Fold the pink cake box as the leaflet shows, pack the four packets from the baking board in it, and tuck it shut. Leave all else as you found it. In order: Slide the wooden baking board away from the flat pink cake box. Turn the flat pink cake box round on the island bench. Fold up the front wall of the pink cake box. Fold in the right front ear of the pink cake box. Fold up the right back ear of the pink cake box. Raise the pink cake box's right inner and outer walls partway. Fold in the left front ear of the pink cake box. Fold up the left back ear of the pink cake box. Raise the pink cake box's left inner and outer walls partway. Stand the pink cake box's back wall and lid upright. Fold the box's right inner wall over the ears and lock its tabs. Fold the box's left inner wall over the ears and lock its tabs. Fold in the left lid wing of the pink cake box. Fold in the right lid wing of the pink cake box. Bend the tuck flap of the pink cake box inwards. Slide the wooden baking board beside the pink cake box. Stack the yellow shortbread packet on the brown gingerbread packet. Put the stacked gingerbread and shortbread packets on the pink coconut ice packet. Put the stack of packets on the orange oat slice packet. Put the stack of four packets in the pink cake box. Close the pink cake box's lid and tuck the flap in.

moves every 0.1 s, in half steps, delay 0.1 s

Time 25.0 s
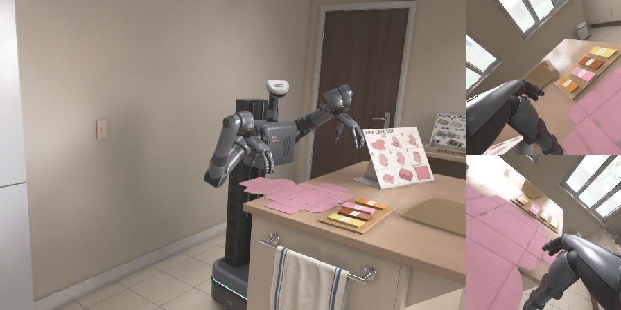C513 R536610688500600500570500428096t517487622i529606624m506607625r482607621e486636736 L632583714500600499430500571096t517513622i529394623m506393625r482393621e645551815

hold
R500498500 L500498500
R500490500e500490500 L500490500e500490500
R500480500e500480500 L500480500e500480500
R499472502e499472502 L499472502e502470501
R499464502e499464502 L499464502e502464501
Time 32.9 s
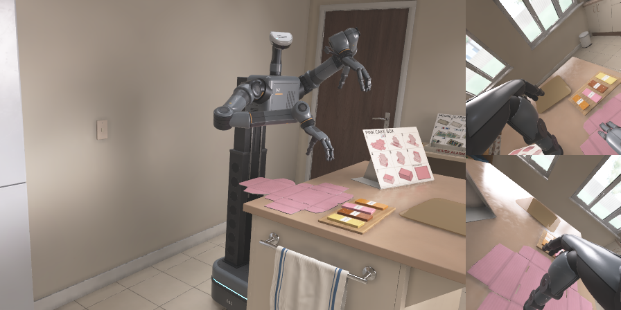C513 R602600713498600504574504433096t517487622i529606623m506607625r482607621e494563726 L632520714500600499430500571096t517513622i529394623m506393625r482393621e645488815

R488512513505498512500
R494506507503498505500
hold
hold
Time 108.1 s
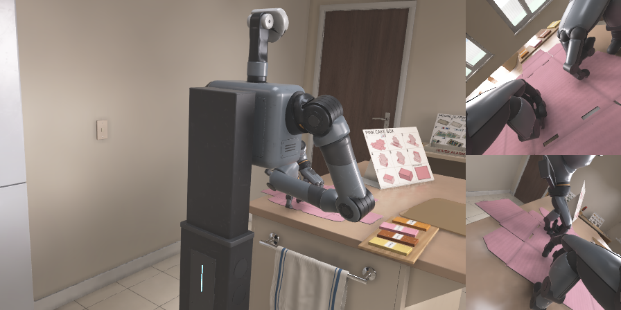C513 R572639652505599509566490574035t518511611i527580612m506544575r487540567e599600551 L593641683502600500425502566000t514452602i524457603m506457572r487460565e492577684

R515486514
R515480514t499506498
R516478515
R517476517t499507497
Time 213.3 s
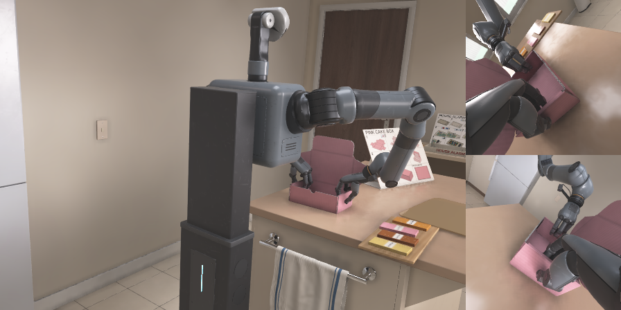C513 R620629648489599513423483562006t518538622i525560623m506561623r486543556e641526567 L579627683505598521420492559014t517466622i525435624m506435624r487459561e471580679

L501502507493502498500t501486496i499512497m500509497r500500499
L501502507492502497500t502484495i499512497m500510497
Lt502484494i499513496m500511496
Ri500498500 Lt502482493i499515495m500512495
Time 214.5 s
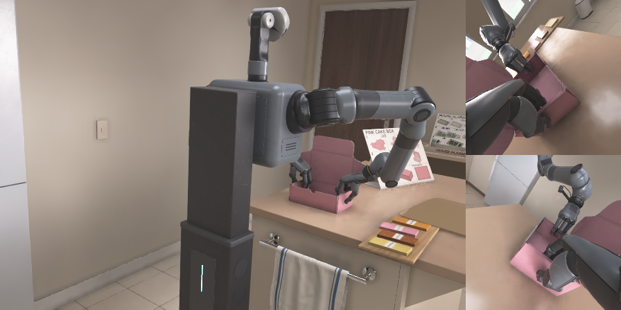C513 R620629648489599513423483562006t518538621i525560624m506561623r486543556e641526567 L579626683507598517420495560013t517466622i525436625m506436624r487458559e471580679

L503504503507500508500t503473489
L504504505507500508500t504472488i499518493m500516493
L502506506507498508500
L502506506500500503500t504470486i499519492m500517492r500499499
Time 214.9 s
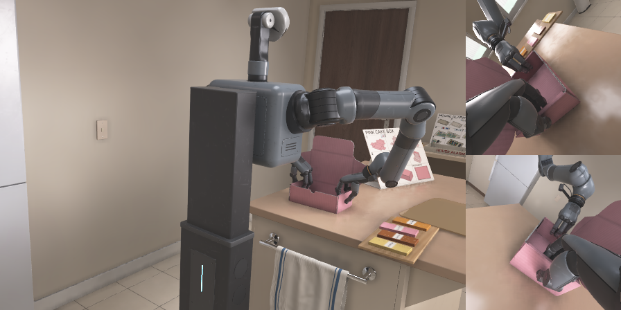C513 R620629648489599513423483562006t518538621i525561624m506561623r486543556e641526567 L579626683503598522420489559013t517466623i525437625m506436624r487458558e472579680

L501504507492502499500
L499504508487502498500t504468485
L501502507486502496500t504468484i499518493r500500499
Lt504474489i499515495m500512495
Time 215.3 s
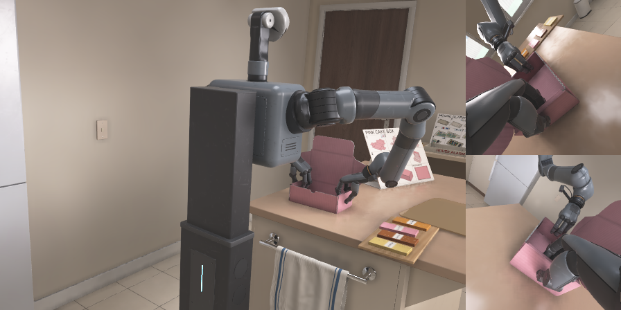C513 R620629648489599513423483562006t518538621i525560624m506561623r486543556e641526567 L578627684505599516420494560003t516462621i525442623m506441622r486457557e472579680

Lt503481493i499511497m500509497r500500499
hold
Lt503480492m500509496
L505504503497500500500t503482492i499509496m500508496
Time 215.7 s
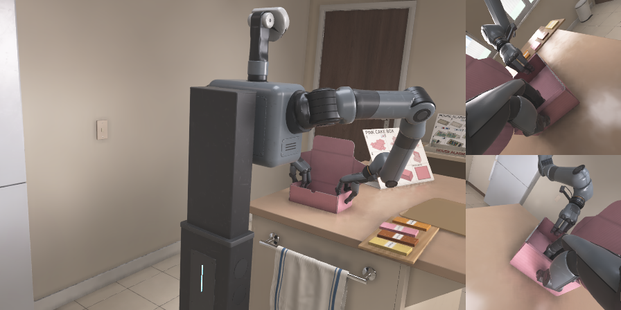C513 R620629648489599513423483562006t518538621i525560624m506561623r486543556e641526567 L578626684506599513421496561004t516462622i525442624m506442623r486457556e471579680

L504506505487500498500t502487495i500507497m500505497
L504506507476502494500m500505498
L504506507469502492500t502490496i500505498m500504498
L504508507469502492500t502492497m500503499
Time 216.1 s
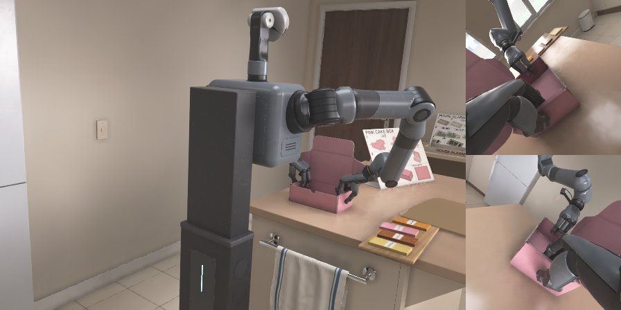C513 R620629648489599513423483562006t518538621i525560624m506561623r486543556e641526567 L578627684510599499421509561004t516463622i525442624m506441623r486457556e471580679

L504514507480502496500
L504520505t502491498
L504524502
L504528502t501492498i500504499m500503499
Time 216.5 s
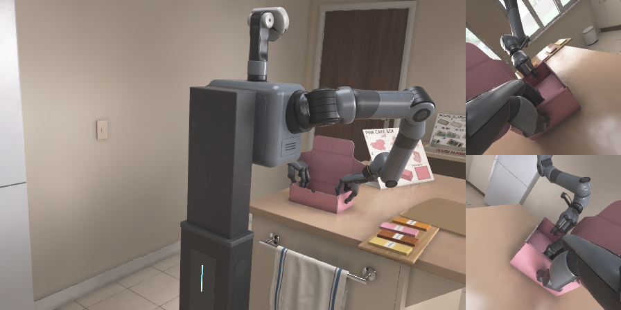C513 R620629648489599513423483562006t518538621i525560624m506561623r486543556e641526567 L578628684513599491422516561005t517463622i525442623m506441623r486457556e472581679

L505530503
L503534503
L503536503i500503499m500502499
hold
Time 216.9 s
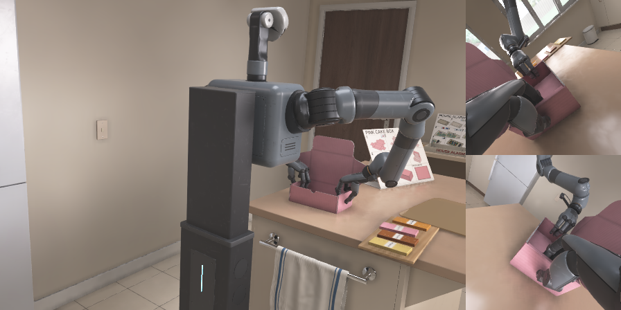C513 R620629648489599513424483562006t518538621i525560624m506561623r486543556e641526568 L578629684514599492422516561005t517464622i525442623m506442623r486457556e472581678

hold
L507506508498500501500
hold
hold
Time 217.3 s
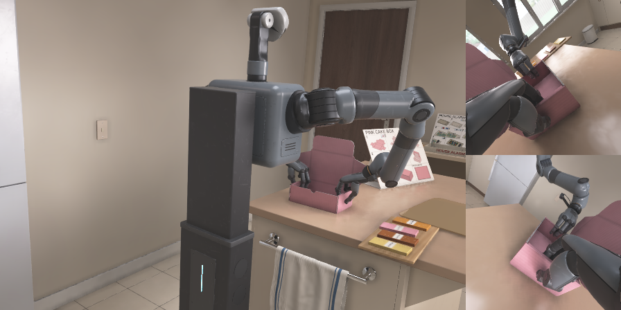C513 R620629648489599513423483562006t518538621i525560624m506561623r486543556e641526567 L579629684514599492423516561005t517464622i525442623m506441623r486457556e472581678

hold
hold
L505504503
hold
L505504503500500500500
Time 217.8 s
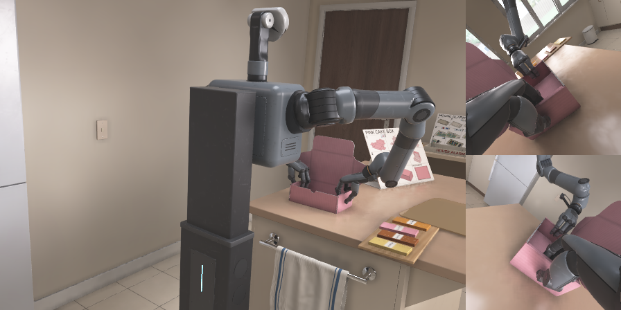C513 R620629648489599513423483562006t518538621i525560624m506561623r486543556e641526567 L579628684514599492423516561006t517464622i525442623m506441623r486457556e472581678

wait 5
Lt501492497
Lt501496499i500501500m500501500
Lt500501500i500499500m500499500
Lt500501500i500499500
Lt500502500i500498500m500498500
Lt500502500i500498500m500497500
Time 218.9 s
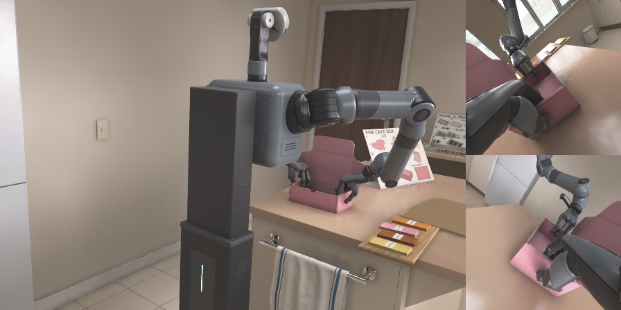C513 R620629648489599513423483562006t518538621i525560624m506561623r486543556e641526567 L579628684514599492423516561009t516466623i525441624m506440623r486457556e472581678

L504504505t500503500i500496500m500496500
Lt500511501i501490501m500491501r500502504
Lm500491501r500503506
Li501493501r500502508
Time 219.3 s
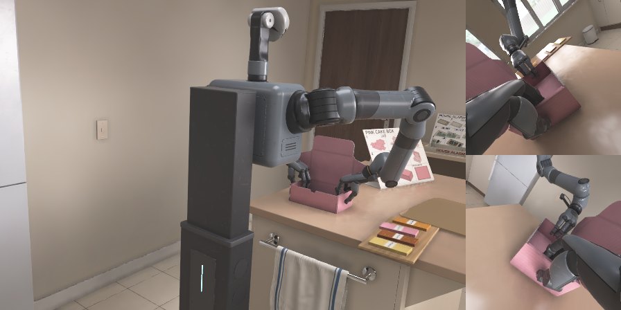C513 R620629648489599513423483562006t518538621i525561624m506561623r486543556e641526567 L579629684514599492423516561018t516470623i525436624m506435623r487458557e472581678

Lm500497501
Lt500502500i500498500r500500505
Lr500500504
Lr500500504
